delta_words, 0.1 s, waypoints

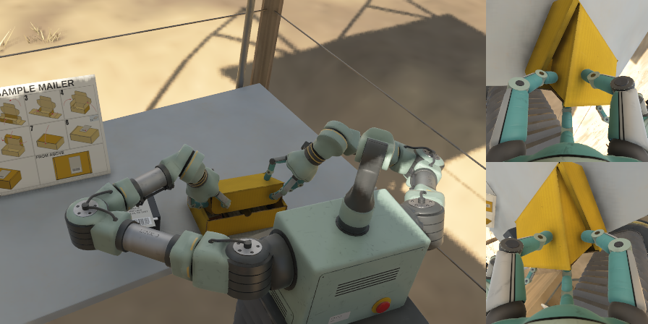R 235 1171 1387, -54 84 7, 63 45 -63, 55, tips 0 -34 146, 30 17 146, -33 19 147. L 62 1172 1314, 34 83 44, -2 -46 89, 45, tips 0 33 146, 22 -13 145, -28 -16 146. Base. Camera 1291, 8 62 78, 99 -12 0

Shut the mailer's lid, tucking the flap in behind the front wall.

R right 3 down 12 near 5 tipaway 10 cw 3 tipright 6 close 1t500500501i500500500m501499500 L right 1 down 14 near 5 tipaway 2 ccw 3 tipleft 11 close 13t500495499i501500500m506507498 B500500500
